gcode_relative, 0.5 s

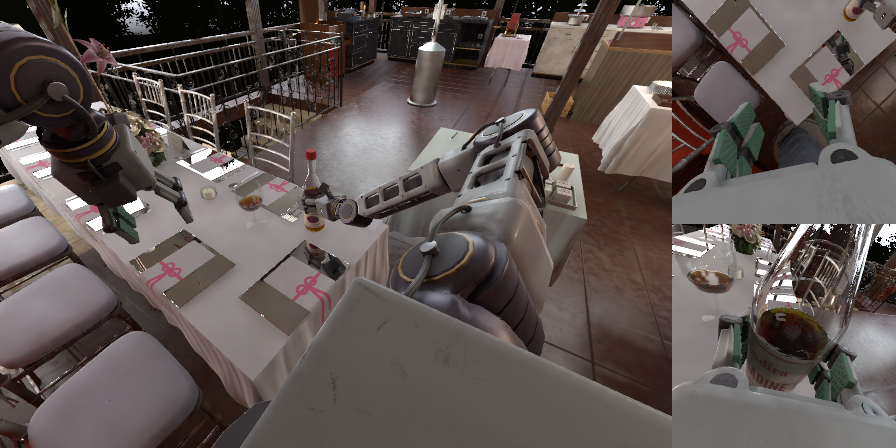R 535 -699 126, 90 -31 -31, -33 -94 -1, 68. L 488 -226 401, 19 -24 -95, -51 -85 11, 70. Camera 70 -80 681, 38 -65 -66, -86 -51 0

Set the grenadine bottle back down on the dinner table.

T1 G91 G1 X0.2 Y-0.1 Z-10.7 A0.0 B0.0 C0.0 S58.6
T2 G91 G1 X-0.3 Y1.1 Z0.2 A0.0 B0.0 C0.0 S70.7
